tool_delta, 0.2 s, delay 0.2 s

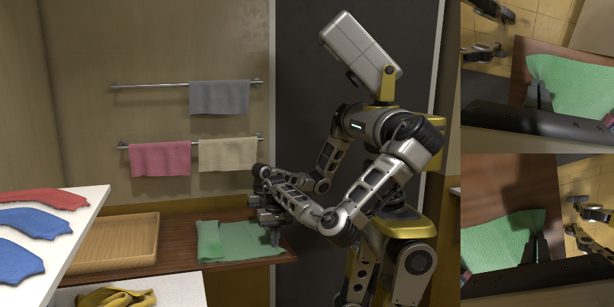R 108 556 1188, 0 100 0, 99 0 17, 5. L 135 556 1026, 0 100 0, -99 0 -17, 3. Base. Camera 571, -1 23 97, 100 3 0

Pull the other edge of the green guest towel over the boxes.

R500500497506500500502 L500501496494501500497 B500500500
